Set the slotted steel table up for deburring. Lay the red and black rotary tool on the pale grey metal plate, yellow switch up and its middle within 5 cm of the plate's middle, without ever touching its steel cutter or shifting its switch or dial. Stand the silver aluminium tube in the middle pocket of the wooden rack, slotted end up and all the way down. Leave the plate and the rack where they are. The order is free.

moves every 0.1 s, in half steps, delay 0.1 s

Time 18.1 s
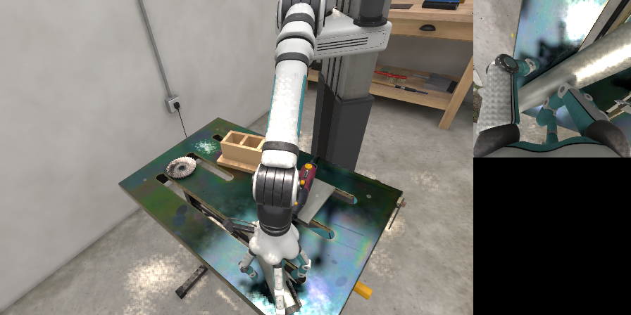C541 R504646316496599491595507531072t500457647i480506593m526536646r474536647l386462627e532538410

Rt500524495m490486495r510486495
Rt500532485m490486494r510485494
Rt500532482m490486494r510486494
Rt500531479m491485494r508485494
Rt500530478m492484493
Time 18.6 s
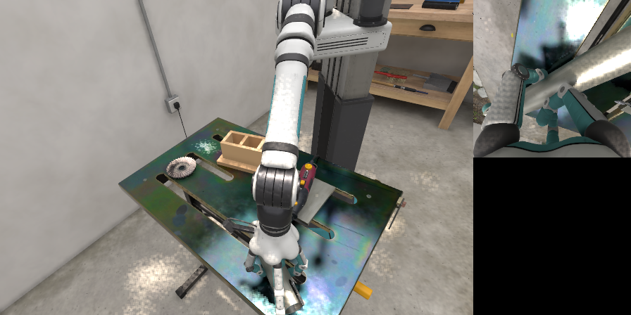C541 R504647316496599491595507531050t500475646i480506593m520531647r481532647l386462627e532539410

Rt500530477
Rt500529477
Rt500527479
Rt500524481m495478493r505477493
hold
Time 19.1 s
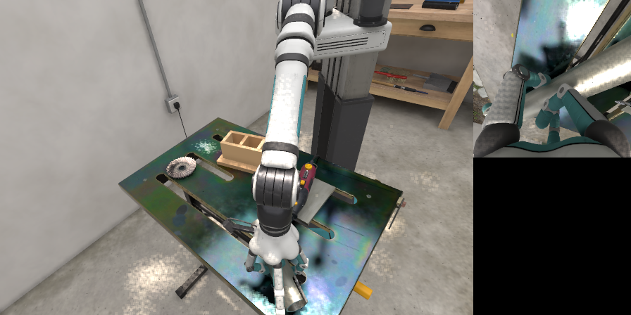C541 R504647316496599491595507531049t500483639i479507590m517537647r483537647l386462627e532539410

Ri502500507
R501490504t500521483i504500514
R501476506t500521482i505500515
R491466517t500522480i506501515
R473462540500500498500
